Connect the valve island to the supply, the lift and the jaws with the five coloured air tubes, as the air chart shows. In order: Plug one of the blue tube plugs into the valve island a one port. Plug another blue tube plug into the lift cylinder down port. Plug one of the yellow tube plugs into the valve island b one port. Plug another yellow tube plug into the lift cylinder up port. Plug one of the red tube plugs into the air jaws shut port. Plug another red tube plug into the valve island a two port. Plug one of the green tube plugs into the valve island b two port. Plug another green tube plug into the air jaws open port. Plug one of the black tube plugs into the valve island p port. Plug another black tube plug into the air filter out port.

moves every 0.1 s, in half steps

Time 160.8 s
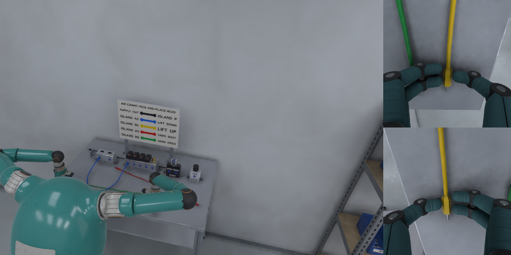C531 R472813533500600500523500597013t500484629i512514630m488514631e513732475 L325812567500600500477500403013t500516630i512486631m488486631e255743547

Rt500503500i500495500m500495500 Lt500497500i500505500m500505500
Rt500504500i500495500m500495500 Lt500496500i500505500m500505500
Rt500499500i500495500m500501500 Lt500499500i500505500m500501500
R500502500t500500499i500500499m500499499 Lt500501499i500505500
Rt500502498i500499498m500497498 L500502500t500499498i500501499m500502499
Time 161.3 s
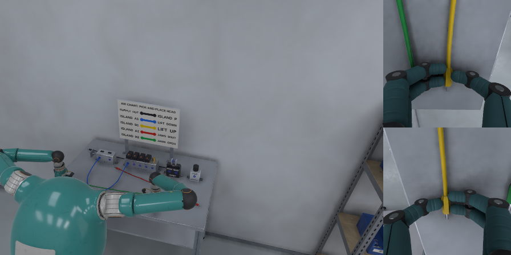C531 R472813533500600500523500597009t500485630i512510631m488512631e513732475 L325812567500600500477500403007t500515630i512491631m488489631e255743547

Rt500504498 Lt500496497i500502498m500504498
Ri500498499 Lt500494498m500504498
R500502500 L500502500t500496498
R500504500m500497499 Li500503498
L500502500t500496498
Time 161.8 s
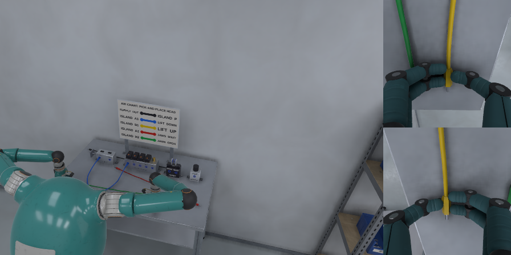C531 R471813533500600500523500597008t500486629i512510630m488511630e513732475 L325813567500600500477500403006t500514629i512491631m488490631e255743547

Lm500504498
L500502500i500504498
Lt500495498
hold
hold
Li500504497
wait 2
R500500500 L500498500t500493497i500506497m500506498
R500494500500498502500 L500494500t500488493i500510494m500510495
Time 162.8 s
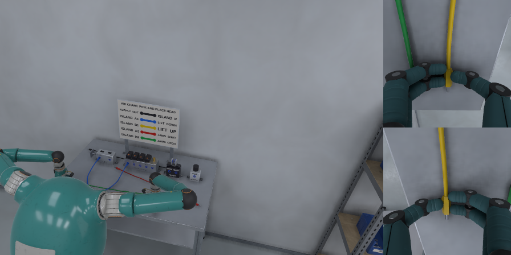C531 R471813533500600500523500597008t500486629i512510630m488511630e513732475 L325813567500600500477500403006t500513629i512491631m488490630e255744547

R500482504500494502500 L502482506500504500500t500483488i500515490m500515491
R499468512500490500500m500497499 L507468510502510500500t500482487m500516490
R495452522500480500500i500497499 L511454517502520500500
R492442529498470500500t500503499 L516444523500530500500i500515490
R485434541500462500500m500497499 L522434531500538498500t500482487
